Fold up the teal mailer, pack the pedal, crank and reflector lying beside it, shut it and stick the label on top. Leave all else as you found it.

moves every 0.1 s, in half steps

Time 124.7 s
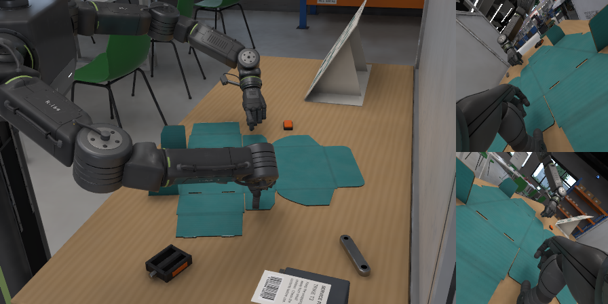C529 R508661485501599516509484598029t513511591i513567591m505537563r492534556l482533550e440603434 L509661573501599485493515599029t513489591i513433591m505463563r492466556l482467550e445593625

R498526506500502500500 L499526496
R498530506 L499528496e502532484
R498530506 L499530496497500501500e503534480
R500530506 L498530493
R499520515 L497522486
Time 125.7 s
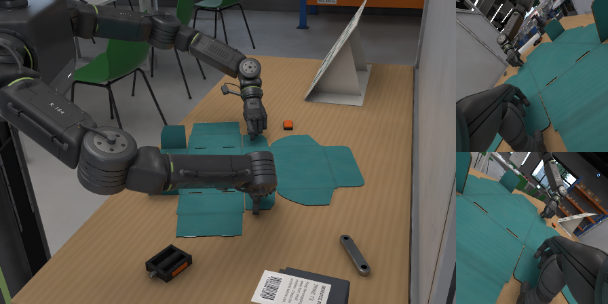C529 R508667488501599515510485598030t513510591i513567591m505537563r492534556l482533550e441607438 L509667570501599484493516599030t513491591i513433591m505463563r492466556l482467550e446598621

R499474508 L499474491t501498499
R498462512t499502499 L498462489
R496454516503500499500e503480492 L497454486496500499500
R497452520507500498500t499504498e502484494 L495450479492500499500t500496498
R498448529520500497500e499492496 L496448471479500499500
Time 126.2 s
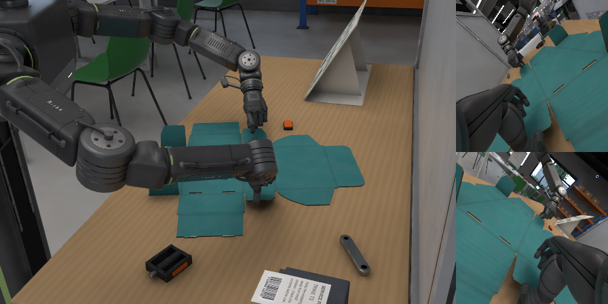C529 R509660490502599517510483598031t512508591i513567591m505537563r492534556l482533550e440604436 L510660569502598483492518598031t513491591i513433591m505463563r492466556l482467550e445595624

R498444540533500497500t500505498 L495444460468500499500
R498446552542500496500 L496446447458500498500t500495498e489534500
R499456561544500497500t500506498 L495456437456502497500e488550491
R499474572536498496500t501505498 L496474428465502498500e496550482
R501494579524498498500 L498494423475500499500
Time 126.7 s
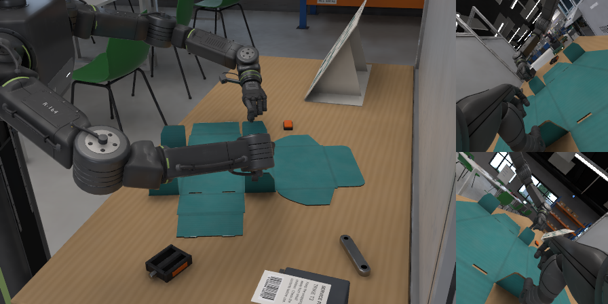C529 R508649500505592539510461591023t512516589i513567591m505537563r492534556l482533550e439605435 L509649558504592461494540592024t512484589i513433591m505463563r492466556l482467550e443599624

R501516579 L498516423487500502500
R502536575t501496501 L498536425t501504501
R501552568t501493502 L497552433t501507502
R499550561t501495501 L495552438t501504501
R494558551t501496501 L491556448501500498500t500504501
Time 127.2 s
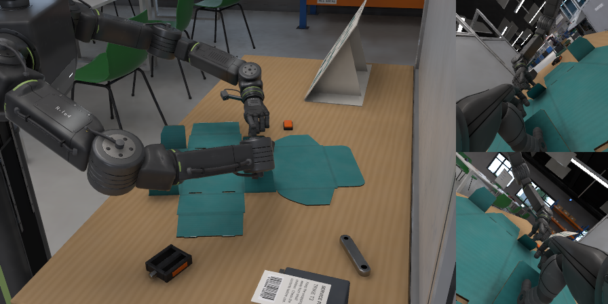C529 R509657514504590542509457590028t513512590i513567591m505537563r492534556l482533550e442611443 L509656544502590457493543590028t513488590i513433591m505463563r492466556l482467550e445605617

R495560543498502499500 L494562457
R499548527t500498500 L497548473
R499530515
Re505498510 L498510495
R497504501 L497504497
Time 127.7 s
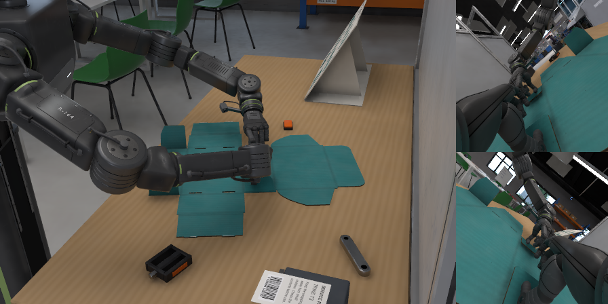C529 R509663518505591541510458590030t512510591i513567591m505537563r492534556l482533550e443614449 L509663540503591458493542590030t512490591i513433591m505463563r492466556l482467550e446610611

R499480496t501500500 L501480504502500501500t501499500
R499452485497500501500 L500452513504500501500e505464527
R498428471493500502500 L500428528508500501500
R494416459487498502500 L497416544513500500500
R493420449482498502500 L495420554519500501500
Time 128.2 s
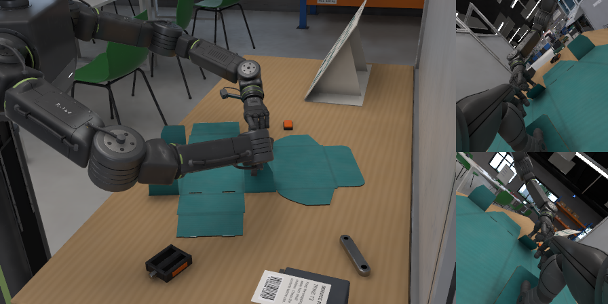C529 R509655515504592538510462592030t513510591i513567591m505537563r492534556l482533550e443609443 L509655544503592461493539592029t513489591i513433591m505463563r492466556l482467550e447603617

R492428440478500503500t500501500 L494428562523500502500
R484444432478502503500 L487444570523498502500
R472458426480504503500e477452440 L473460575520496503500e478448556
R454476421484504503500e462462431 L456476580516496502500e461460567
R438492418489506502500 L441492585512494502500e450470573
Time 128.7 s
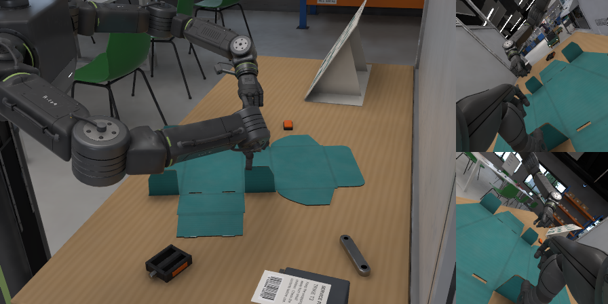C529 R506645501504597525512475596029t513511591i513567591m505537563r492534556l482533550e440599432 L506644557503597475491526596029t513489591i513433591m505463563r492466556l482467550e443592628

R428508412490506503500 L433508590510494502500
R425522407493506502500 L431522596508494501500
R425536402493504502500 L429536600508496503500
R430546400493502502500 L433546601506498502500
R432552401493500502500 L435552602506500502500
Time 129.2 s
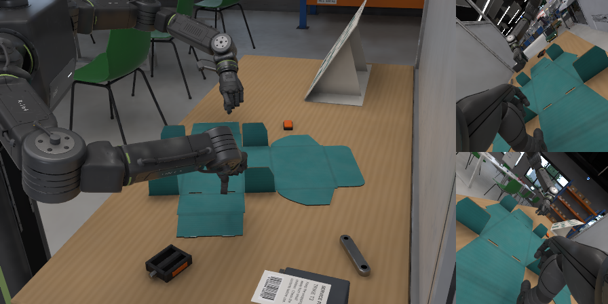C529 R491650481504598519515481597029t513511591i513567591m505537563r492534556l482533550e425597417 L492650578503598481487520597029t513489591i513433591m505463563r492466556l482467550e429590642

R434556401 L437556603506500502500e437504543
R434558401495500502500 L437556603506500502500
R436554406495500502500 L440554595506500502500
R453538430 L456538569
R472522460 L475522540
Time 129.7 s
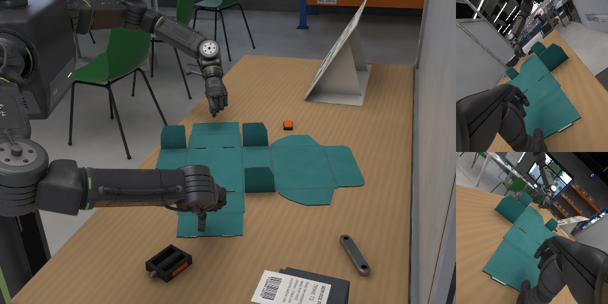C529 R480659464503599516516484597029t513511591i513567591m505537563r492534556l482533550e412597410 L482659595502599484487517598029t513489591i513433591m505463563r492466556l482467550e417591650

hold
hold
hold
hold
R497508501 L496508499
R497518503 L497518497
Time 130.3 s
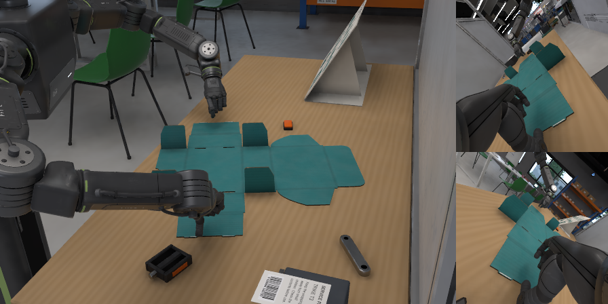C529 R479661462503599516516484598029t513511591i513567591m505537563r492534556l482533550e411597409 L481660597502599484487516598029t513489591i513433591m505463563r492466556l482467550e416591650

R499526504500498500500e514506507 L497528497
R501530504e514510509 L498532495
R501530504 L498532495503500499500
R500530506 L498530495
R497520514 L496520488
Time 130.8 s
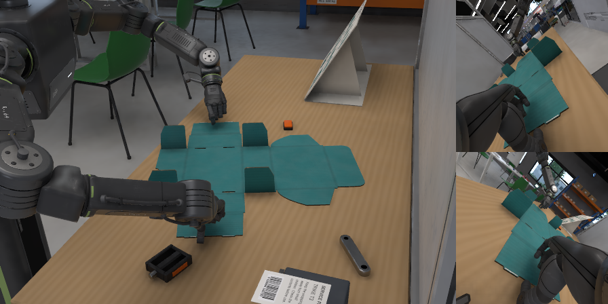C529 R479666463502599516515484598029t513511591i513567591m505537563r492534556l482533550e413599411 L481666596502599484487516598029t513489591i513433591m505463563r492466556l482467550e418594649

R499510521 L496510482
L496504482
R500502513 L498502487
R500496506 L498496493
R499486504t499500500 L499486496
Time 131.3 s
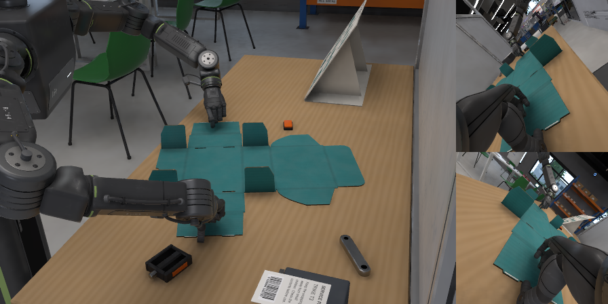C529 R479667466503599515515485598029t513511591i513567591m505537563r492534556l482533550e414599411 L480667594502599486487515598029t513490591i513433591m505463563r492466556l482467550e418594649

R498476506500500500500 L498476493t500499500
R497464508 L498466493
R498460512503500499500t500501499 L498460489496500501500
R499458515504500499500 L497458486494502500500t500498499
R498458518509500499500t501503499 L499458480492500499500t500497498e499486504
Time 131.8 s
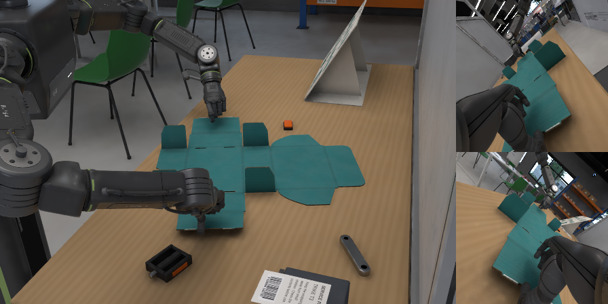C529 R479662467503599516515484598031t512509591i513567591m505537563r492534556l482533550e413597410 L480662593502599484487516598031t513491592i513433591m505463563r492466556l482467550e417592650

R498460523511500500500 L497460478490500498500e501486503
R497462525511500498500t501504498 L497462473487500500500t500496498
R499466527513498498500 L497464473487500500500
R498476523t501505498 L497476478t500495498
R498490516 L499490485494500500500t501495498
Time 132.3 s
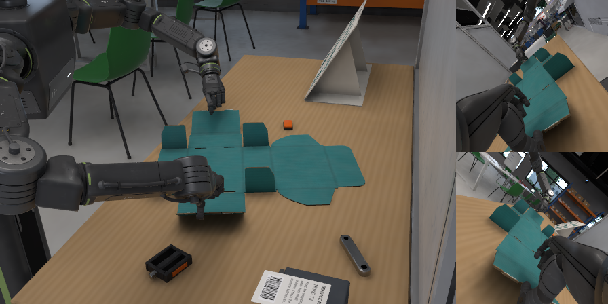C529 R479654470504597522514478596030t513510591i513567591m505537563r492534556l482533550e412596409 L480654589503598478487522597030t512490591i513433591m505463563r492466556l482467550e416590651

R497508501 L498508499
R498524487 L499522515
R499534474504500499500 L499532525494502500500t501498499
R499536468509500499500t501502499 L499536532490500498500
R499534463516500497500 L500534536484500498500
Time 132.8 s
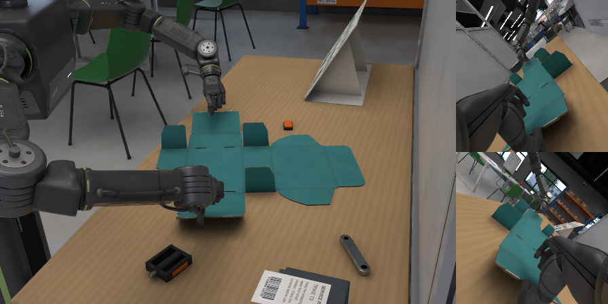C529 R479657467504597524514475596027t513513590i513567591m505537563r492534556l482533550e412597409 L480657592503597475488525596026t513487590i513433591m505463563r492466556l482467550e416592651

R497530461520500497500 L499530538480500497500t501500500
R496522469t500499500 L497522531t500502500
R496512482510502497500t500497501 L498512518490500498500t500503501
Lt499502501
hold
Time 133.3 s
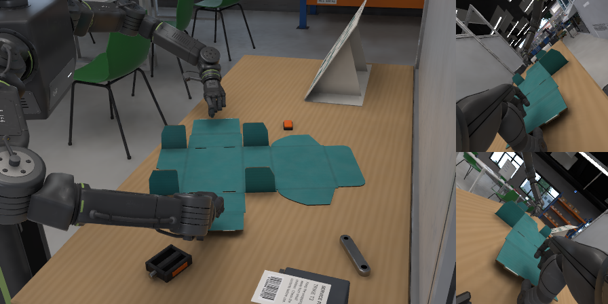C529 R479661463505594533514466593027t513512590i513567591m505537563r492534556l482533550e410600410 L480661597504594467488534593028t514488590i513433591m505463563r492466556l482467550e415595650

hold
hold
R500470534490500503500t499495503i499506504e513480498
R504442570480498503500t499490509i499511511e525466501
R506428606473498505500t501488512i500511512
R505434625473500503500t501492509
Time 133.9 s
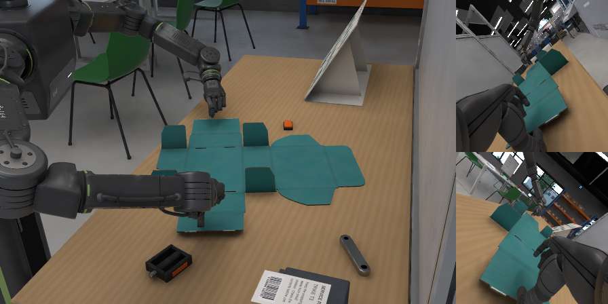C529 R480656470504597526514474596044t513502599i512579602m505537563r492534556l482533550e413596410 L481661597504594466488534593028t513488591i513433591m505463563r492466556l482467550e415595650

R505454638478500503500t500497504i501502502
R504470642480500501500t499499501
R502482646484500503500e588494556
R502486646484500503500e593494566
R503490648485500501500
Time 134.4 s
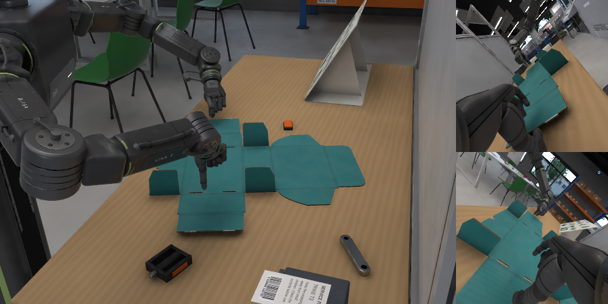C529 R481650497501599512514488598048t513498603i513581604m505537563r492534556l482533550e427595418 L481662597504594466488534593028t513488591i513433591m505463563r492466556l482467550e415595650

R501492647485500501500
R501500647485500501500
R502514639487502502500
R500548611489502500500e562520597
R500578577e538532576
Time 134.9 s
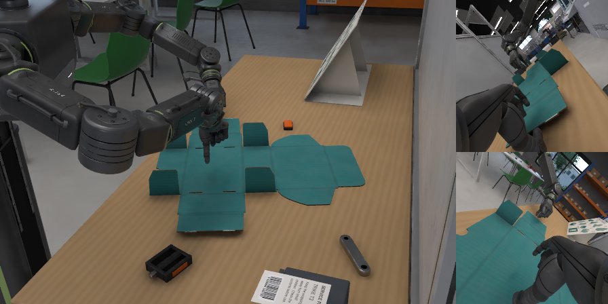C529 R482651525500600501515499599048t513498603i513581604m505537563r492534556l482533550e444596437 L481662597504594466488534593028t513488591i513433591m505463563r492466556l482467550e415595650

R498572540496500499500e517532547
Re506522524
R497520503500500500500
hold
hold
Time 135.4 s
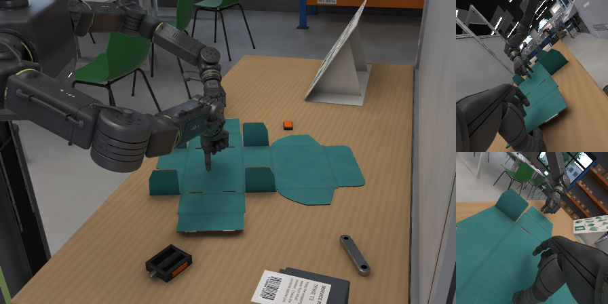C529 R482660530500600499514501599048t513498603i513581604m505537563r492534556l482533550e447599443 L481662597504594466488534593028t513488591i513433591m505463563r492466556l482467550e415595650

R499500497
R499500497
R499508496 L498508495
R501516496 L498518493
R501522496 L499526491
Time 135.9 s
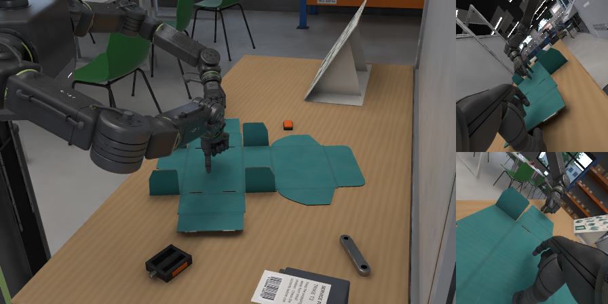C529 R482662530500600500515500599048t513498603i513581604m505537563r492534556l482533550e446600443 L480663597504594466488534593028t513488591i513433591m505463563r492466556l482467550e415596650

R501526498 L499528491
R501526498 L500520494
R501526498501502498500 L498512495
R499520497 L498504489t500501500
L499502480498500499500
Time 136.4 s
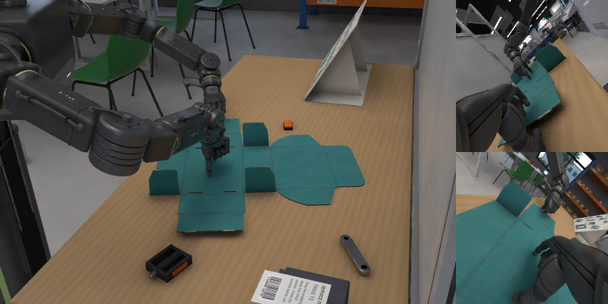C529 R482665530501600500515500599049t512497603i513581604m505537563r492534556l482533550e446602444 L480666596505594467488534593028t512489591i513433591m505463563r492466556l482467550e416598649

L501492479496500501500
Ri499500501 L500482483494500500500
L500474487492500499500
Rt500501501 L500468489490500498500
L500468487487500500500
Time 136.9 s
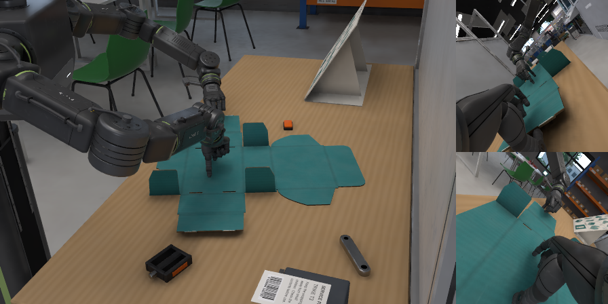C529 R482665530501600500515499599049t512497604i513580605m505537563r492534556l482533550e446602444 L480662593505592462488538592029t513489591i513433591m505463563r492466556l482467550e416598649

L501468485485500499500
R499520496t501502500 L501472481484500498500
L500476477484500498500t501499500
Ri499501499 L499482474485500499500e494516498
Ri499501499 L500490472487500500500e495520496
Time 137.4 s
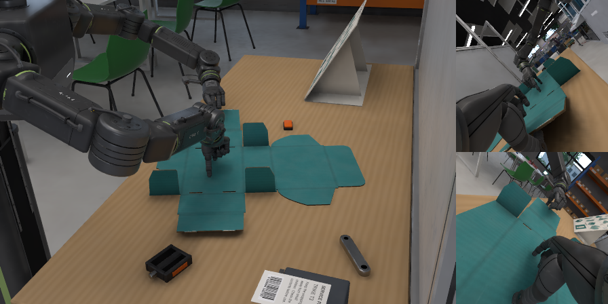C529 R482665530501600500515500599049t513498604i513580604m505537563r492534556l482533550e446602444 L480657589506588453489547587029t513489591i513433591m505463563r492466556l482467550e415598649

L500498470492500499500e496524494
L501502468t499500499e498520493
Ri498501500 L500482470500500500500e496508499
Rt500502500 L500458470504500499500
L499438468506500500500
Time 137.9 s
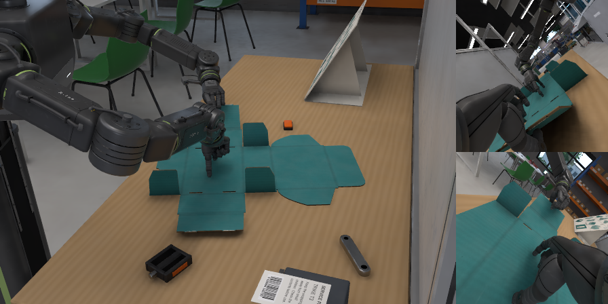C529 R482665530501600500515500599049t513498604i513581604m505537563r492534556l482533550e446602444 L480655584506587451489549586028t513489590i513433591m505463563r492466556l482467550e414601649

L499432461508500501500
L500432453
L500434447506500500500
L499440440506500500500
Rt501502499 L498446435508500501500
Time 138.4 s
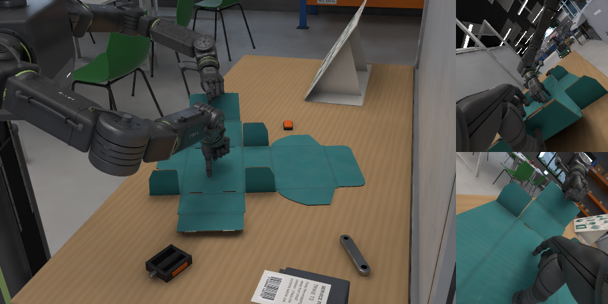C529 R482665530501600500515500599049t513498604i513581604m505537563r492534556l482533550e446602444 L480641574506590456489544589028t513489590i513433591m505463563r492466556l482467550e415596650

L498454429508500503500
Rt500502500i498500501 L500462423510500502500t501500500e538482484
L500470419510500502500e547482477
L500476419512500502500
L499486416512500502500
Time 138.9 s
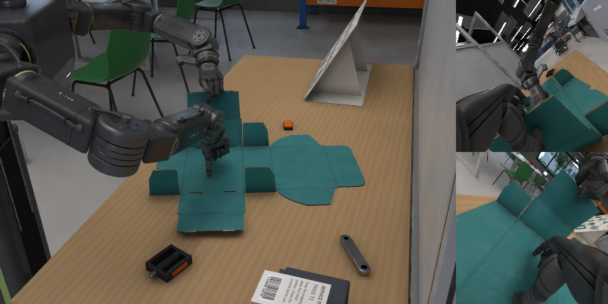C529 R482665530501600501515499599048t512498603i513581605m505537563r492534556l482533550e446602444 L480635560505593463488537592029t513490591i513433591m505463563r491466556l482467550e423593646

Rt499503500 L499496415512500502500
R501520498i498500499 L499504415513500500500r500501499
L498508418513500500500
L499508440
L499502468
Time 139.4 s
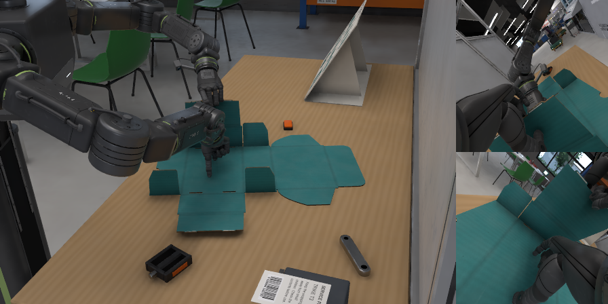C529 R482665530500600500515500599049t512498603i512581604m505537563r492534556l482533550e446602444 L480635546504596471489529595031t513491591i513433591m505463563r491466556l482467550e433591639

Ri498499500 L502496513498498499500t501497499e490494511
Rt498503501 L501488549494498500500e467492531
Ri498498500 L502484577492498499500t501496498r501502498
L501482590489498500500
L502486592
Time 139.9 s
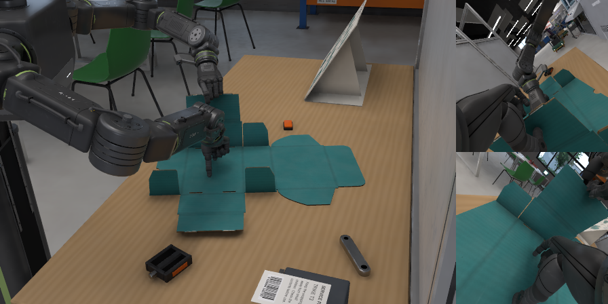C529 R482665530501600500515500599049t512497604i512580604m505537563r492534556l482533550e446602444 L480633556505594467488533594027t514487590i513433591m505463563r492467555l482467550e428590643

Ri499499500 L502490592492500499500
L502494592494500500500t500501500r499499500
L502494592t499502500r499499501
L503486591504500501500t499502501
L502478582510500502500
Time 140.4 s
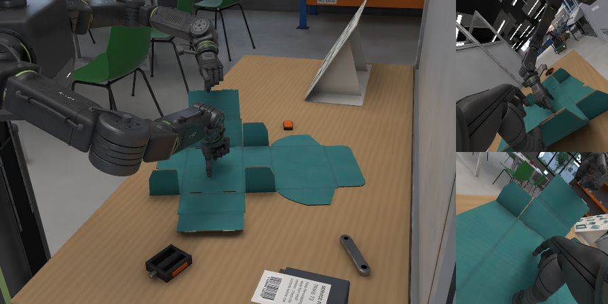C529 R482665530500600500515500599049t512497604i512580604m505537563r492534556l482533550e446602444 L480631574505594465488535593028t513488591i513433591m505463563r491467555l482467550e417590650

Rt499505500 L502478558512500502500
Ri499499501
Rt499506501
hold
L502500501
Rt499506500
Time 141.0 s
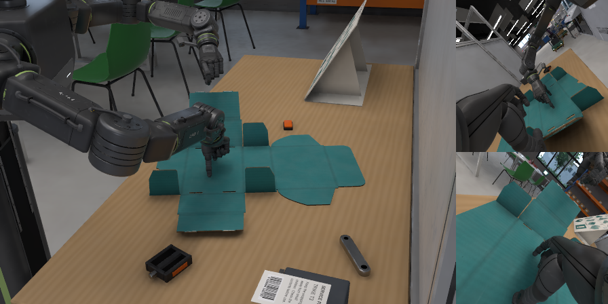C529 R482665530501600500515500599049t512498604i512581605m505537563r492534556l482533550e446602444 L480628580504595469488531594028t513489591i513433591m505463563r491467555l482467550e415588652

Rt499507500
Rt499508501
L503502499
Rt499508501i499498500
L503502497
Rt500509501
L503500499
hold
Rt500510500
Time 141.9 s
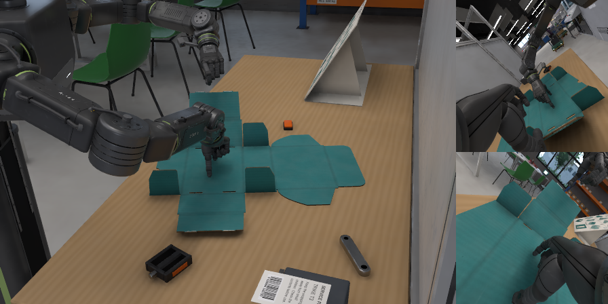C529 R482665530501600500515500599048t513498604i513581604m505537563r492534556l482533550e446602444 L480629580504595469488531594028t513489591i513433591m505463563r491467555l482467550e415588652

hold
L493502478512504496500t501494499i500505500
Ri499497500 L479506441533510491500t502488500i501511501e533484485
R500520500502500501500 L460514406552516485500t500496500i500503500m500500499l500500499e555478473
Rt499510500i499496500 L442524390562518482500t501491498i502508497m500500498r500499498l500500498e572476460
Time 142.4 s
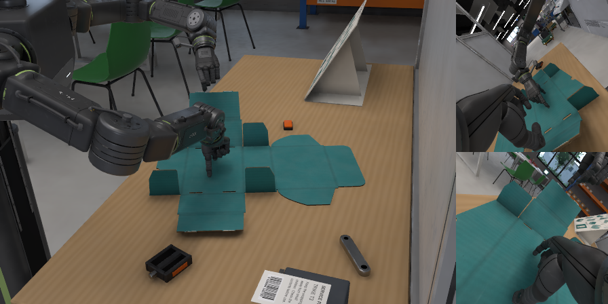C529 R482665529500600499515501599048t513499604i513582604m505537563r492534556l482533550e446602444 L477630571507599486494514599017t513481591i514439592m505463562r491467555l482467550e419586650

L425536402555516484500t500502500i501504500m500501500r500499500l501500500e562482463
L409552428541512487500t500499500m500500501r500500501
Rt499510500i499495501 L398566458524508492500t500500501m500500501l500500501
Rt499510500 L391576479t501497500
L407568494t501494498i501507497m500500499r500500499l500500499
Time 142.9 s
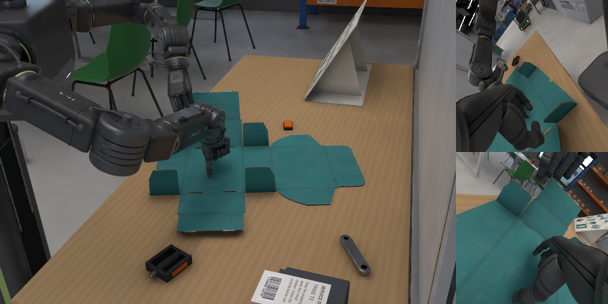C529 R482665529500600499515501599048t513499604i513582604m505537563r492534556l482533550e446602444 L459642560514599509501491600011t514478590i515444592m505463562r492466556l482467550e425586646

Ri499494501 L437544498t501487495i502514493m500500497r500500497l501500498
Lt500500501i499499500m501500500r500499500l501500500
Lt500504502m500500501r500500501l500500501
L498504499500500500500
Ri499493502
